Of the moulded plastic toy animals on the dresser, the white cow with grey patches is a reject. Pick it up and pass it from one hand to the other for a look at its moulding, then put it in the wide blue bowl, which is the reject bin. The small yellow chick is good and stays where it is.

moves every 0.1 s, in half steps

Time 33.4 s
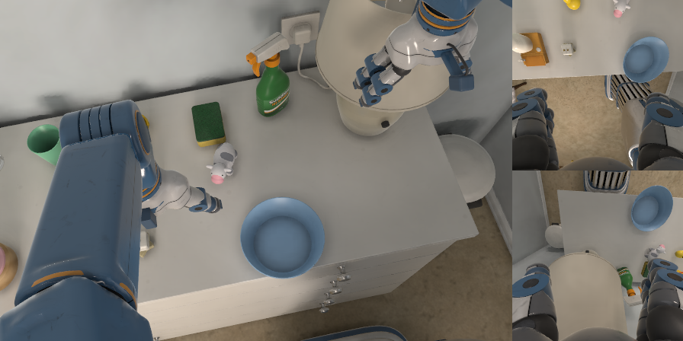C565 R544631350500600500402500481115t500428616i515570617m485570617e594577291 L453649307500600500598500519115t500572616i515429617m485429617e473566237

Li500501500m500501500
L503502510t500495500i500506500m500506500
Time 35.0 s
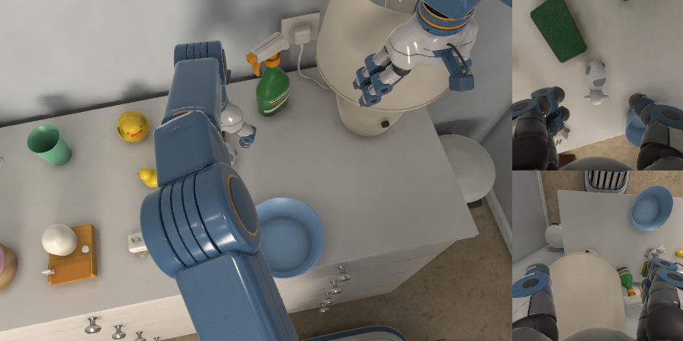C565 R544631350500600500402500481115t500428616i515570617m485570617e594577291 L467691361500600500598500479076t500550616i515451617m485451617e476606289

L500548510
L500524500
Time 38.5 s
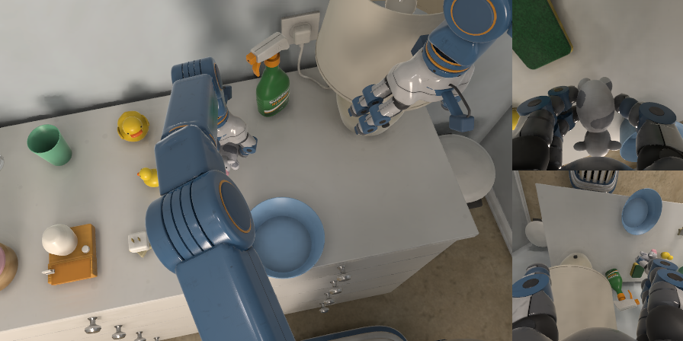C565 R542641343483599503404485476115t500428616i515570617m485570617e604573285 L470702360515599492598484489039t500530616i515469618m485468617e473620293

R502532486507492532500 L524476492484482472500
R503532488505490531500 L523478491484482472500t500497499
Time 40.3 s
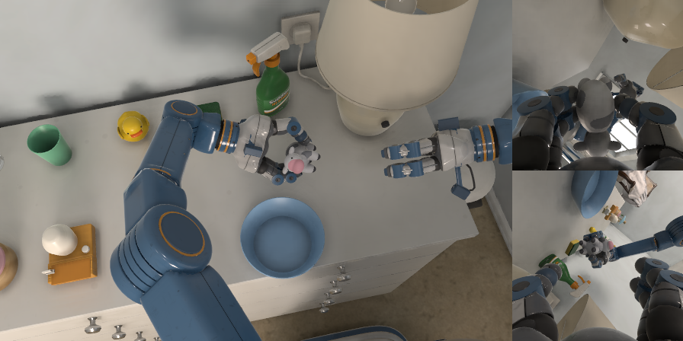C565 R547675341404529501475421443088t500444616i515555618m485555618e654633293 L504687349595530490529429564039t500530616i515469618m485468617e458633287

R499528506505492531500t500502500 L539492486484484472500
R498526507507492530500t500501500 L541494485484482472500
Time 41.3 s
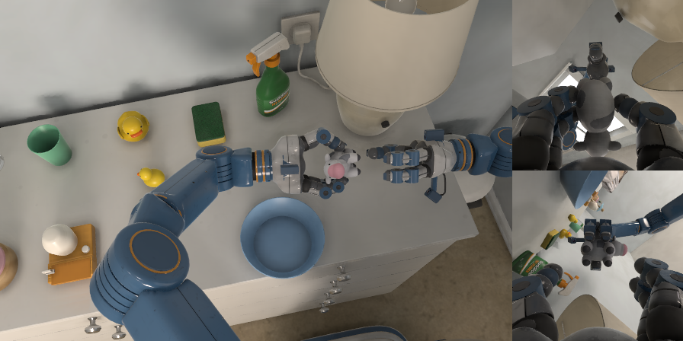C565 R544686344400497494506423437086t500445616i515554618m485554618e649666293 L521685343600502505498437577039t500530616i515469618m485468617e452635283

R497498500t500503500i500498500m500498500
R489498498t500505500i500496500m500496500
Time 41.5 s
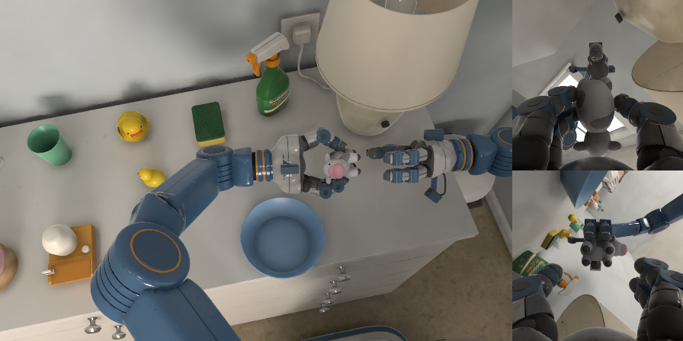C565 R544686344400497494506422437085t500446616i515554618m485554618e649665293 L521686343600502505498437577039t500530616i515469618m485468617e452635283

R476498495i500496500m500496500
R461498494500500497500t500505500i500496500m500496500
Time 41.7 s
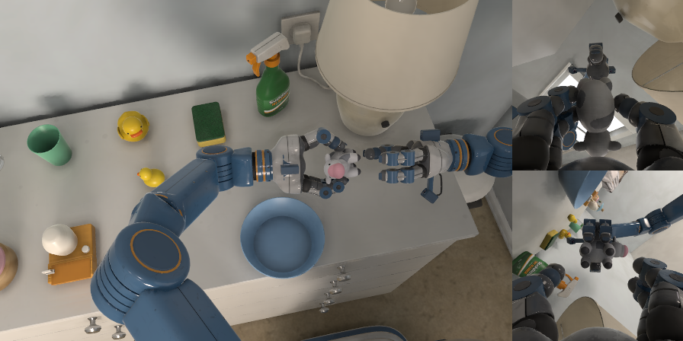C565 R542686344400497494506422437080t500449616i515551618m485551618e648666294 L521686343600502505498437577039t500530616i515469618m485468617e452635283

R448496494499502496500t500505500i500495500m500495500
R449496495
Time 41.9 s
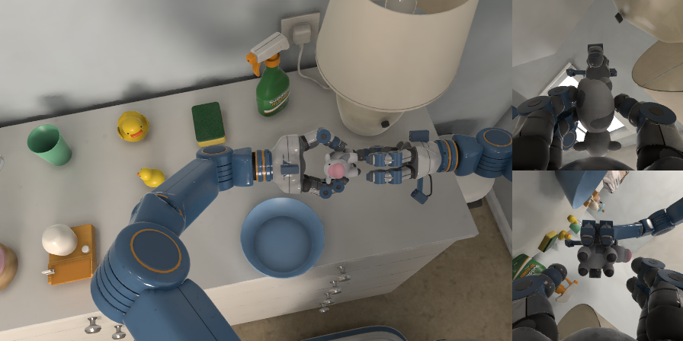C565 R536685343400499495504422437076t500451616i515549618m485549618e646666296 L521686343600502505498437577039t500530616i515469618m485468617e452635283

R459498495i500495500m500495500
R473500497t500502500i500498500m500498500
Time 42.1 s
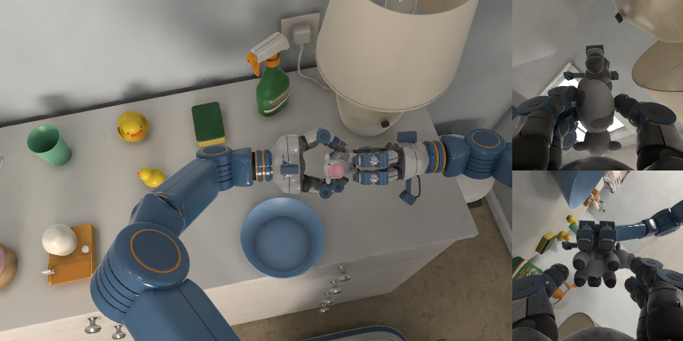C565 R531685343400499495504422437071t500453616i515547618m485547618e643666298 L521686343600502505498437577039t500530616i515469618m485468617e452635283

R484500499t500501500i500498500m500498500
Rt500502500
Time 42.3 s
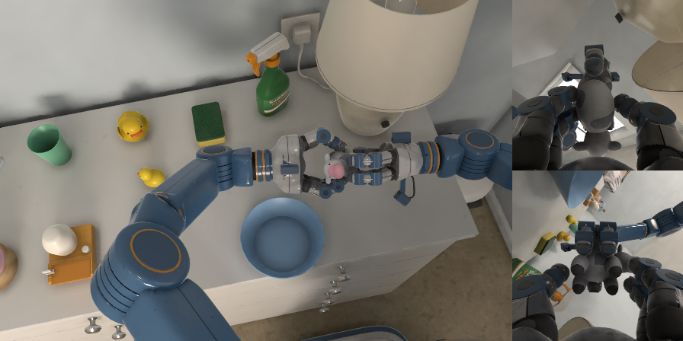C565 R529685343400499495504422437070t500454616i515546618m485546618e642667299 L521686343600502505498437577039t500530616i515469618m485468617e452635283

R499498498t500501500
Rt500503500i500497500m500497500
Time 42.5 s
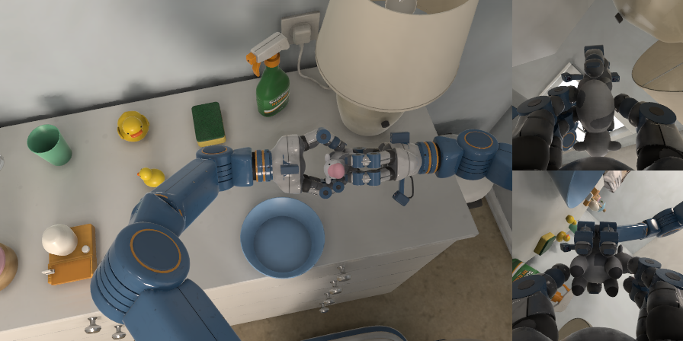C565 R529685343400499495504422437068t500455616i515545618m485545618e642667299 L521686343600502505498437577039t500530616i515469618m485468617e452635283

Rt500508500i500492500m500492500
Rt500512500i500488500m500488500
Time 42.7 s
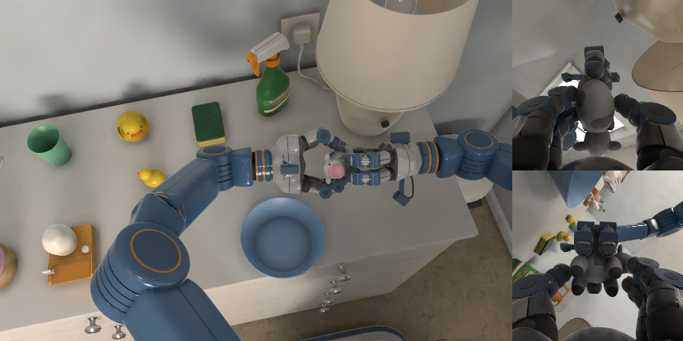C565 R529685343400499495504422437061t500458616i515542618m485542618e642667299 L521686343600502505498437577039t500530616i515469618m485468617e452635283

Rt500512500i500488500m500488500
Rt500500499i500500499m500500499
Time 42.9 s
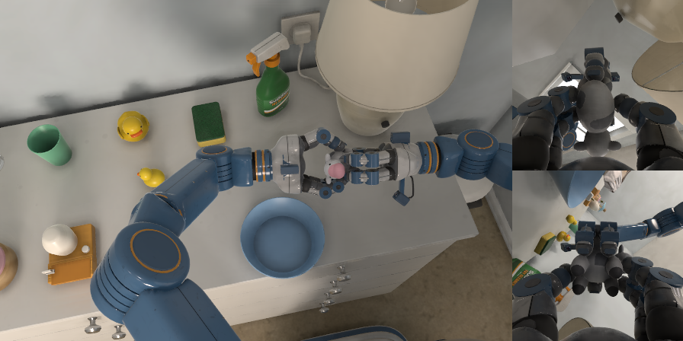C565 R529685343400499495504422437051t500463616i515536618m485536618e642667299 L521685343600502505498437577039t500530615i515469618m485468617e452635283

Rt500500499i500501499m500501499
Rt500502499i500501499m500501499
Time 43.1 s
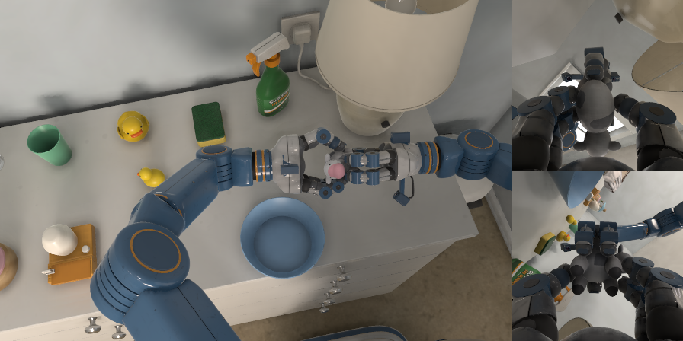C565 R529685343400499495504422437054t500461616i515538617m485538617e642667299 L521686343600502505498437577039t500530615i515469618m485468617e452635283

Rt500505499i500497499m500497499
Ri500497500m500497500
hold
Ri500497500
Rt500505499m500497499
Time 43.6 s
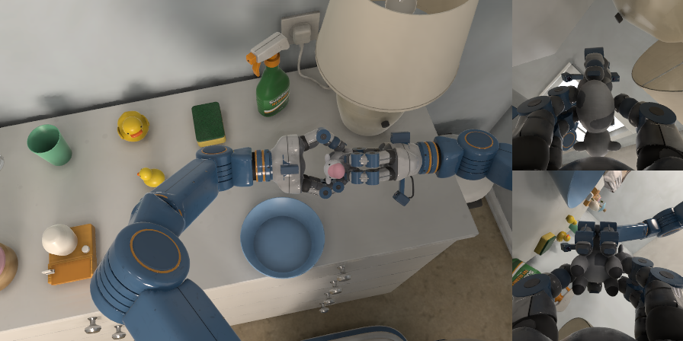C565 R529685343400499495504422437051t500463616i515536617m485536617e642667299 L521685343600502505498437577039t500530615i515469618m485468617e452635283

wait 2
R499498498i500497500m500497500
hold
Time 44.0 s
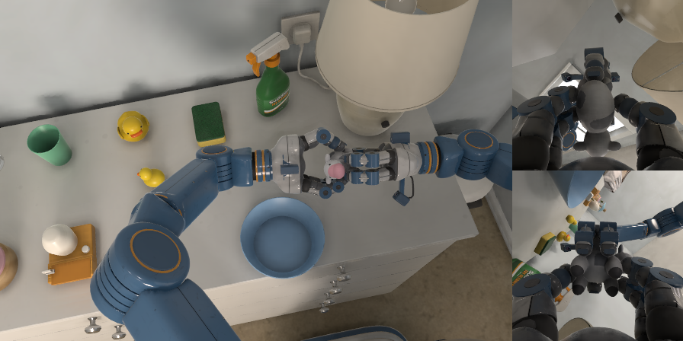C565 R529685343400499495504422437051t500463616i515536617m485536617e642667299 L521686343600502505498437577039t500530615i515469618m485468617e452635283

hold
Lt500499500i501501500m500502500
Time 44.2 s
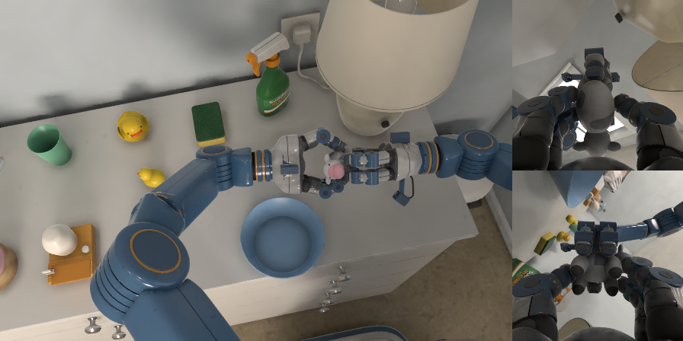C565 R529685343400499495504422437051t500463616i515536617m485536617e642667299 L521686343600502505498437577039t500530615i515469618m485468617e452635283

Lt500501500i500499500m500501500
Lm500499500
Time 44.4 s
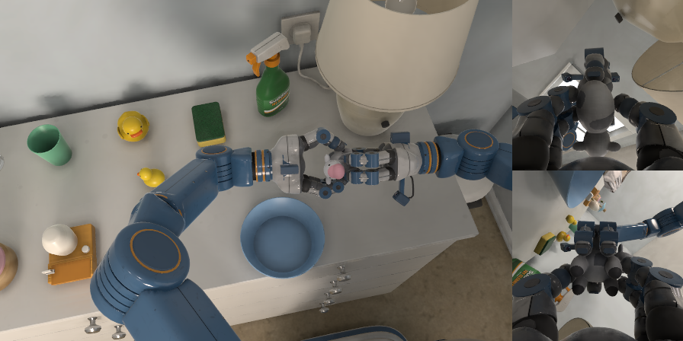C565 R529685343400499495504422437051t500463616i515536617m485536617e642667299 L521686343600502505498437577040t500531616i515469618m485468618e452635283

Rt500504499 Lt500502500i500498500m500498500
Rm500498500 Lt500502500i500497500m500497500
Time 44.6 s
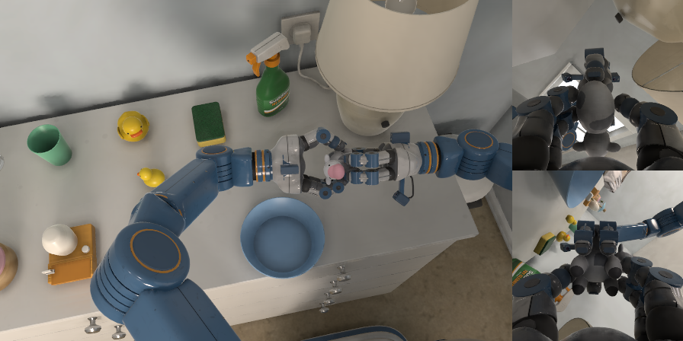C565 R529685343400499495504422437051t500463616i515536617m485536617e642667299 L521686343600502505498437577042t500532616i515468618m485467618e452635283

Lt500503500i500496500m500497500
Li500497500
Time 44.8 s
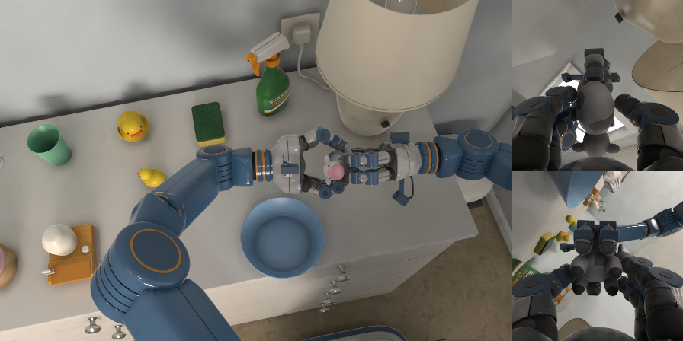C565 R529685343400499495504422437051t500463615i515536617m485536618e642667299 L521686343600502505498437577046t500533616i515466618m485465618e452635283

Ri500498499 Lt500503500m500500499
hold
Lt500502500m500501500
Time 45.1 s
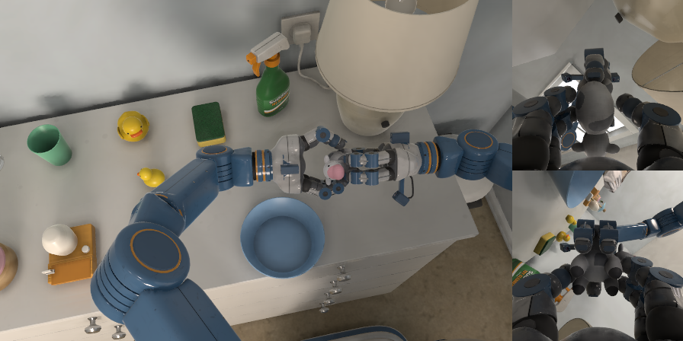C565 R529685343400499495504422437051t500463615i516536617m485536618e642667299 L521686343600502505498437577047t500535616i515465618m485465617e452635283

R498498494502500499500t500503500 L494498499t500506500i500495500m500495500
R493498488502500496500 L483498498t500511500i500490500m500490500
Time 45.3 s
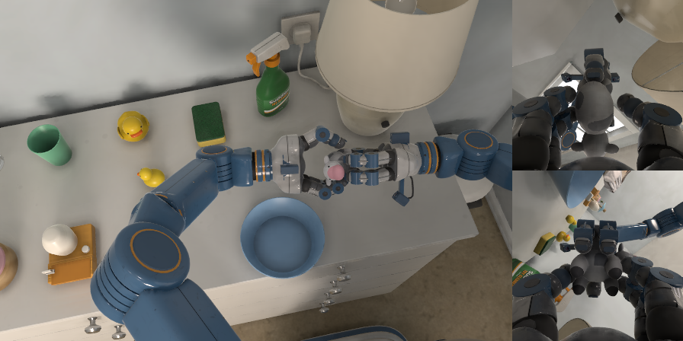C565 R529685342400500495504422437051t500463615i516536617m485536618e642667299 L520685343600502505498437577049t500536616i515464618m485465617e452635283

R487500482502498489500 L465498496t500516500i500485500m500484500e487504490
R481500477504496482500 L443498497t500519500i500482500m500480500e482506483
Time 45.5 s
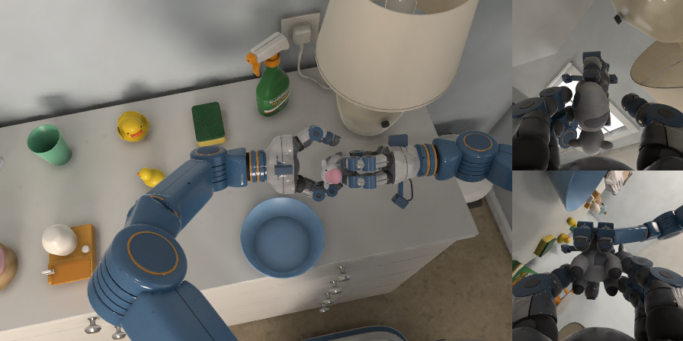C565 R527685341400503494501423437051t500463616i516536617m485536618e642664300 L517685343600503505498437577063t500544616i515458618m485458617e451635281

R477500475507494475500 L430496497502500499500t500518500i500481500m500481500
R475500476506494468500 L424494494t500519500i500483500m500481500
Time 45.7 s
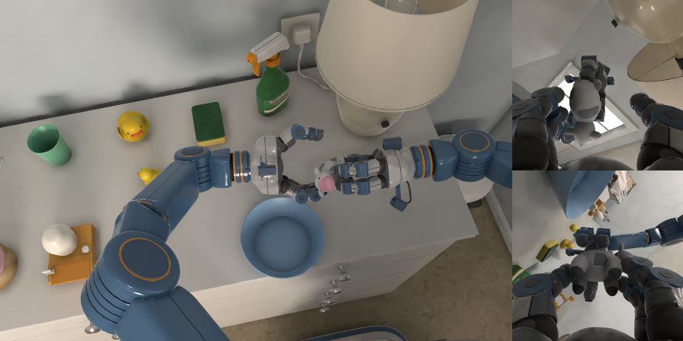C565 R525685338401513493495424435051t500463616i516536617m485536618e642657303 L509685343600502505498436577085t500554616i515448618m485446618e449636280

R475500476508494464500 L424490494i500487499
R474500475508494464500 L424488494i500491499m500492499
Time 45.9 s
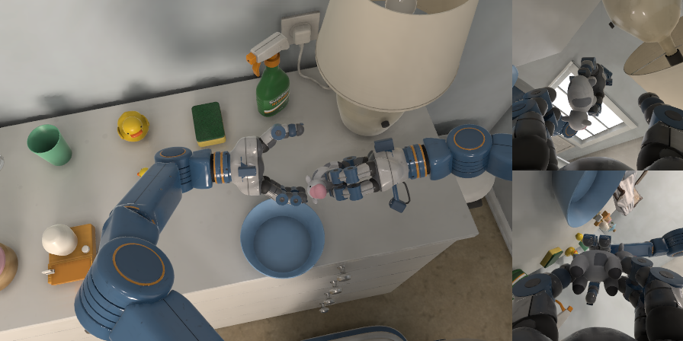C565 R522685336404526491486428432051t500463616i516536617m485536618e639646306 L500684342600502505498436577104t500564616i515439618m485436618e447636278

R473502473508492464500 L428484496
R471502474508492464500 L435480496
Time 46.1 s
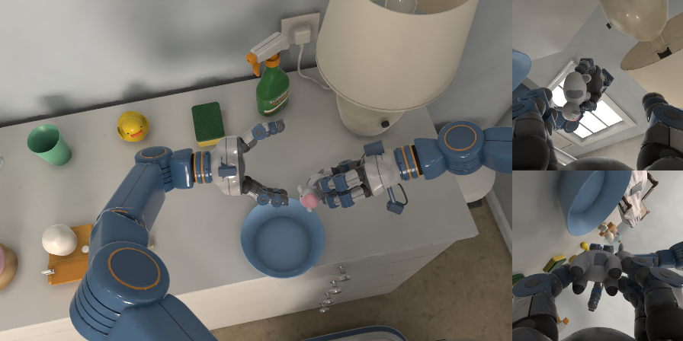C565 R519686333409540489479432430051t500463616i516536617m485536618e633634310 L492682342600502505498436577111t500568616i515435618m485434618e446637277

R472502476508494464500 L445478496
R471502474508494464500 L458478497
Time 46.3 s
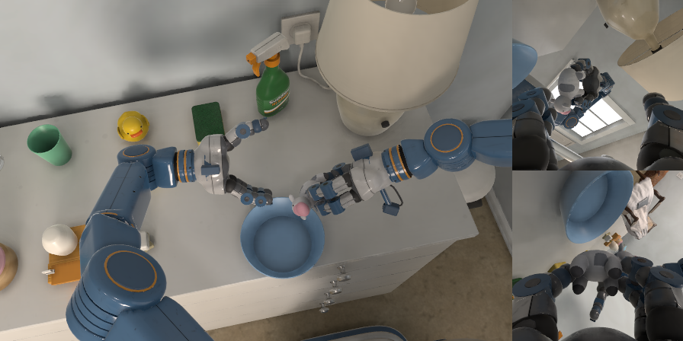C565 R515686330415552488472438427051t500463616i516536617m485536618e625622312 L485680342600502505498436577112t500568616i515434618m485434617e445637276

R471502474510492463500 L472482499
R471502477510492463500 L484488499
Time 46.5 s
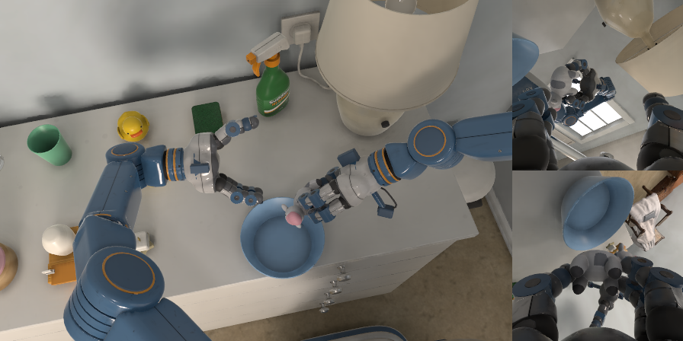C565 R512687327424564488465445424051t500463616i516536617m485536618e614610311 L482678342600502505498436577112t500568616i515434618m485434617e445636275

R472504479508494464500 L492492499
R473504477507494462500i499498500
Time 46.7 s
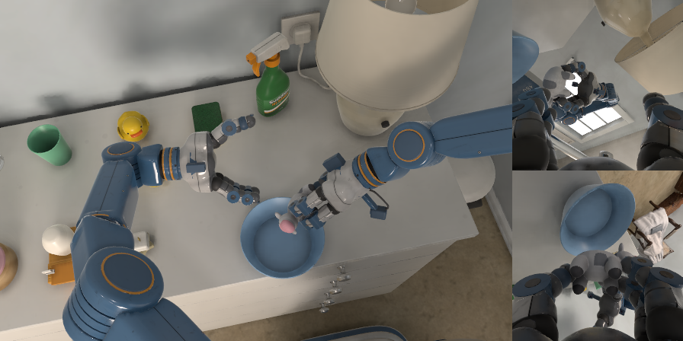C565 R509687325434574489460452422051t500463616i516536617m485536618e603600309 L481677342600502505498436577112t500568616i515434618m485433617e444636275

R473504477507494462500
R475504479510494463500e387444455
